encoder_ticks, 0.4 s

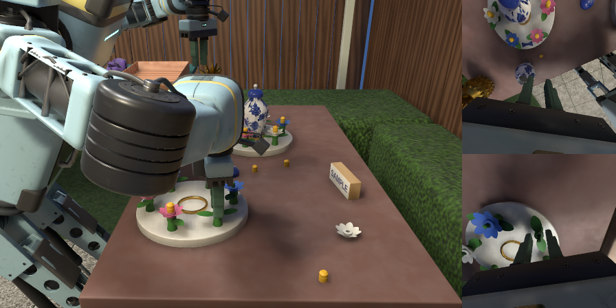R joints 105 56 -98 131 -107 81 74, 366 -223 62, 0 0 -100, 5 -100 0, 27. L joints 117 70 -72 133 103 -103 16, 359 298 255, -1 0 -100, -75 -66 1, 22. Torso joints 403. Base. Camera 322 -869 461, 10 91 -40, 99 -11 -1
3243,2682,932,3537,833,2971,2894,27,3383,2842,1232,3559,3223,870,2232,22,403,0,0,2048

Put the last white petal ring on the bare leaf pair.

3277,2666,974,3458,899,2995,2804,63,3383,2842,1232,3558,3223,870,2232,22,403,0,0,2048
